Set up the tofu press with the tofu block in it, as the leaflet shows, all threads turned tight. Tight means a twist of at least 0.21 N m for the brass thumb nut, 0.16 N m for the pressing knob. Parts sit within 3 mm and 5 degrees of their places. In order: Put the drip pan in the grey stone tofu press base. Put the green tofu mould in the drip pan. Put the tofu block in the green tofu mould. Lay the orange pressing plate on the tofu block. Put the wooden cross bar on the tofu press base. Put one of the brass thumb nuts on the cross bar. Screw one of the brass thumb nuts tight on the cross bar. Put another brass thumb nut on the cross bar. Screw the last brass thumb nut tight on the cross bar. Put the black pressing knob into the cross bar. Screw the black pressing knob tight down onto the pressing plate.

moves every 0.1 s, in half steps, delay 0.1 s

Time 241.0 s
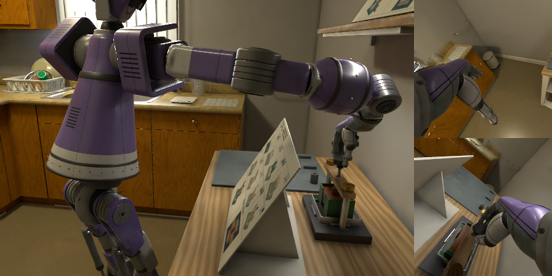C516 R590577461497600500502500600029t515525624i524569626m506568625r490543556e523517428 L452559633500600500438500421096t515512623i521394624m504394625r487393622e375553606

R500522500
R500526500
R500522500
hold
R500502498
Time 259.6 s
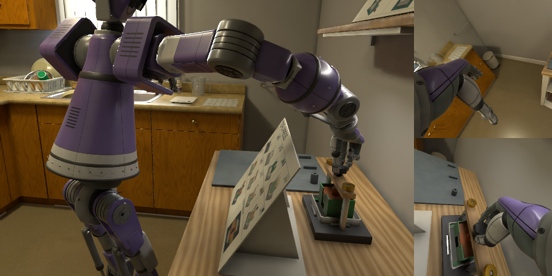C516 R589583461499600500578501562030t515525624i524571625m506569625r490540561e511501418 L452559633500600500438500421096t515512623i521394624m504394625r487393622e375553606

R500498500500546500500r500501497
R500498502502544502500e509470515
R498500502502546502500
R498500500500554502500r500501499
R500500500500558500500
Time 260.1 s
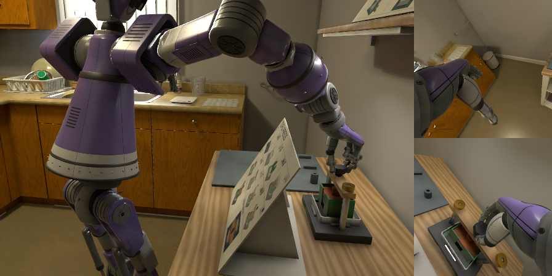C516 R589583461499600500598501522030t514525624i524570625m506569625r490541557e512495420 L452559633500600500438500421096t515512623i521394624m504394625r487393622e375553606

R500500500500570500500
R500502500500590502500r500501499
R500502500498602502500
R500502500498606502500
R500502500498606502500
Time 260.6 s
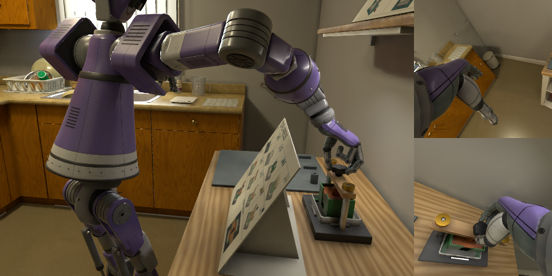C516 R589583461500600501584500446030t514524624i524570625m506568625r490543556e521505426 L452559633500600500438500421096t515512623i521394624m504394625r487393622e375553606

R500502500498608502500
R500502500500606502500
R500502498500608502500
R500502500498584502500
R500502500498540502500
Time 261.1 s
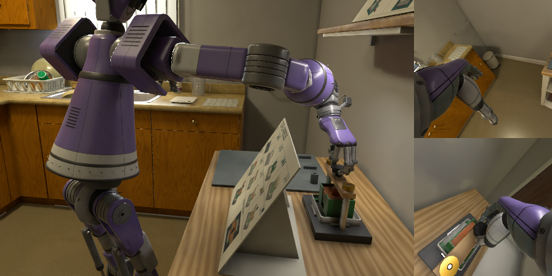C516 R589583461501600500495500400030t513523624i524569625m506568625r490543556e532519441 L452559633500600500438500421096t515512623i521394624m504394625r487393622e375553606

Rt504516496i499495499
hold
hold
R500502498500494502500t502508499i499497500m500497500
R500502498500482502500t499500500i500499500m500499500
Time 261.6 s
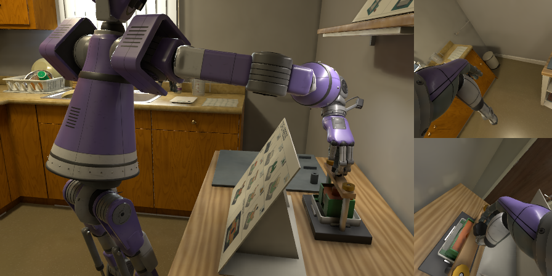C516 R589583461501600500492500400030t514524624i524569625m506568625r490543556e533519441 L452559633500600500438500421096t515512623i521394624m504394625r487393622e375553606

R500502498502446500500t499499500i500501500m500501500
R500502498502410500500t499499500i500502500m500502500
R498500498500396500500t500499500i500503500m500503500
R498500500500392500500t500499500
R498500500502392500500t500499500i500500499
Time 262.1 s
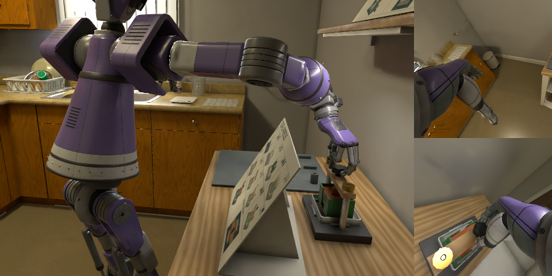C516 R589583461500600500557500418036t514520625i524572625m506571625r490543556e524507429 L452559633500600500438500421096t515512623i521394624m504394625r487393622e375553606

R500500500502392500500i500499500m500501500e447446456
R500498500502390500500t501499500i500500501m500502500r500498505
R500498500502396500500t501500500i500501501r500499505
R500498498502418498500r500499505
R502498500502444498500
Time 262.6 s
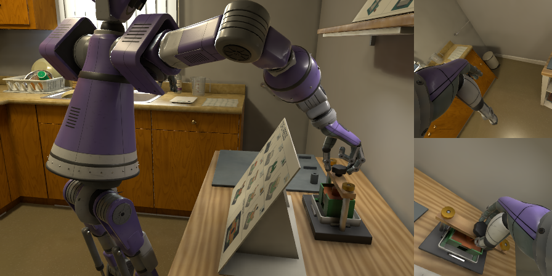C516 R589583461499600499600501502039t514519625i524573626m506573625r490542560e513495421 L452559633500600500438500421096t515512623i521394624m504394625r487393622e375553606

R502500500502456500500
R502498500502458500500r500499501e509470519
R504496498500462498500r500499501
R504498496500464498500r500499502
R502500500502466500500m501500500r500500502
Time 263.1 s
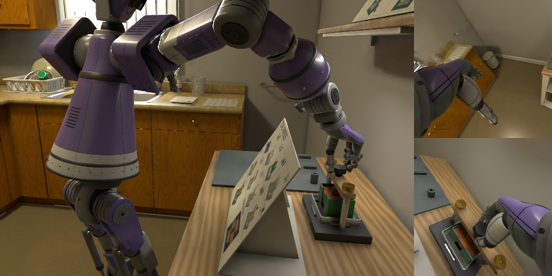C516 R589583460500600499589501545039t514520625i524573626m506573625r490540563e513492422 L452559633500600500438500421096t515512623i521394624m504394625r487393622e375553606

R498502500500464500500i500501500r500500502
R498502500500454500500r500500502
R498502502500442500500
R500502502500430500500
R500502500500416500500
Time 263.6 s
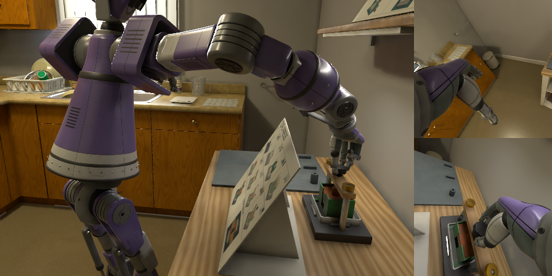C516 R589583461499600500564501577039t514520625i524574626m507573625r490540566e513508418 L452559633500600500438500421096t515512623i521394624m504394625r487393622e375553606

R502500502500400498500
R502500502500392498500
R500500502500396498500t501500500
R500500502500434498500
R500502500498476500500
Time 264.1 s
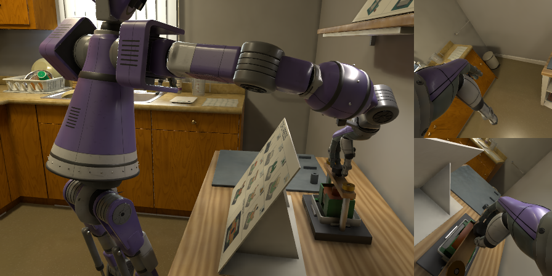C516 R589583461500600501479499598039t515520625i524574626m507573625r490540566e529516435 L452559633500600500438500421096t515512623i521394624m504394625r487393622e375553606

hold
hold
hold
R500502500
hold
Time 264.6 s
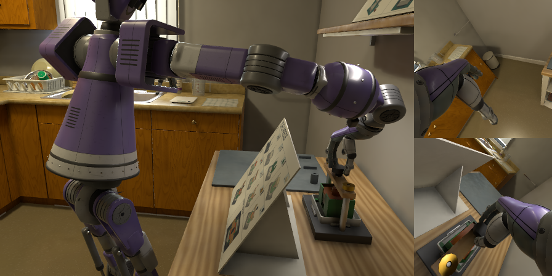C516 R589583461500600500474500597039t515520625i524574626m507573625r490540566e529516436 L452559633500600500438500421096t515512623i521394624m504394625r487393622e375553606

R500502498
R500502498
hold
hold
R500500500500504500500t500506500i500494500m500495500
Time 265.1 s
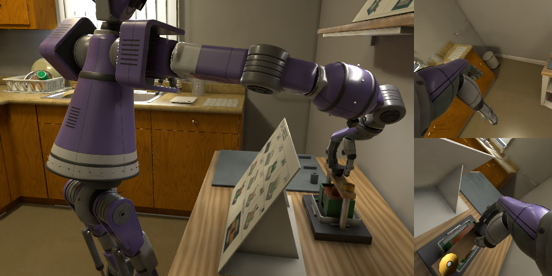C516 R589583461500600500474500597039t515520625i524574626m507573625r490540566e529516436 L452559633500600500438500421096t515512623i521394624m504394625r487393622e375553606

R498500500500510500500
R498500500500516500500t500506500i500494500m500495500
R500500498500526500500t500503499i500498499m500499499
R500500498500558502500t502509498i499496499m499496499r500500498
R500500498500588502500t503514496i499493498m499493497r500500497
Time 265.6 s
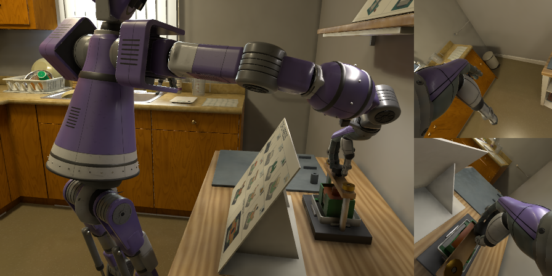C516 R589584461499600499501501600032t514523624i524570626m506570625r490540565e523514428 L452559633500600500438500421096t515512623i521394624m504394625r487393622e375553606

R500500496500600500500t503515496i499492498r500500497
R500500496500600500500i499491498m500492498r500500497
R500498498500588500500t501513497m500492498r500500497
R500498498500570500500r500500497
R502498498500560498500r500500497
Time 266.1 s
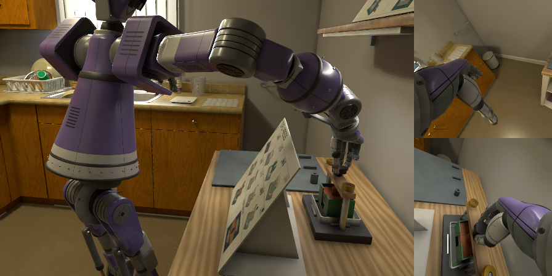C516 R589584461499600499575501566030t515525624i525570625m506570625r490540560e512502418 L452559633500600500438500421096t515512623i521394624m504394625r487393622e375553606

R502496498500550498500e508442522
R500496500500538500500t501514497i498491498r500501498
R500498500502534500500e512462523
R498500500500538502500e502486506
R498500500500548502500r500501499
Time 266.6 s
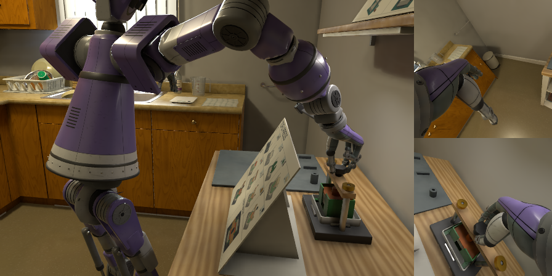C516 R589584461499600500595501532030t515525624i524570626m506570625r490541557e514491423 L452559633500600500438500421096t515512623i521394624m504394625r487393622e375553606

R498500500500558500500
R498500498500566500500
R498502498500580502500r500501499
R498502498498598502500
R498502498498606502500
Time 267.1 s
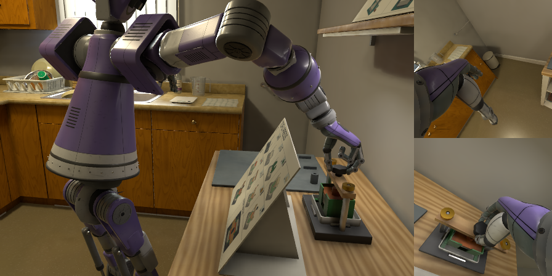C516 R589583461500600501593500463030t516524624i524570625m506569625r490543556e517499424 L452559633500600500438500421096t515512623i521394624m504394625r487393622e375553606

R500502498498606502500
R500502498498604502500
R498502498500606502500
R498502498500606502500
R498502500498596502500
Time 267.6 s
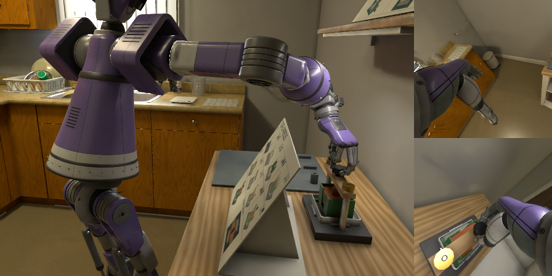C516 R589583461501600501509501400030t516523625i524569625m506568625r490543556e530515436 L452559633500600500438500421096t515512623i521394624m504394625r487393622e375553606

R498502500498562502500
hold
hold
R498502498500494500500t500512498i499495499m500496499
R498502498500482500500t500504500i500498500m500499500
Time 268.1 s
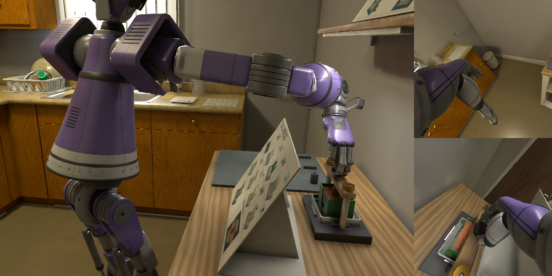C516 R589583461500600501492501400030t516523625i524569625m506568625r490543556e533520441 L452559633500600500438500421096t515512623i521394624m504394625r487393622e375553606

R500502498500444500500t500499500i500501500m500501500
R500502498500408500500i500501500
R498502498500394500500t499499500i500502500m500502500e456442439 Le500502500
R498500500500390498500t499499500i500502500m500503500
R500498500502388498500t499498500i500503500m500503500
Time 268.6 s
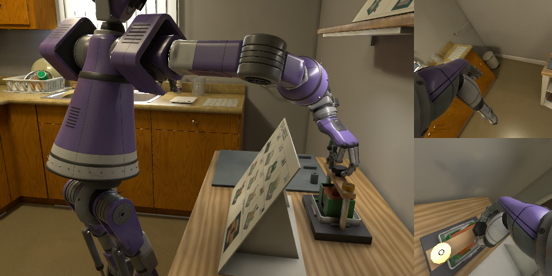C516 R589584461500600500572500430036t516520625i524572626m506571625r490543556e524508429 L452559633500600500438500421096t515512623i521394624m504394625r487393622e375553606

R498498500502390500500m500502500
R498498500502390500500r500498504
R498498500502392498500t500500499m500501500r500499505
R500496500502418498500r500499505e475470488
R502496500502442498500t500501500r500499506
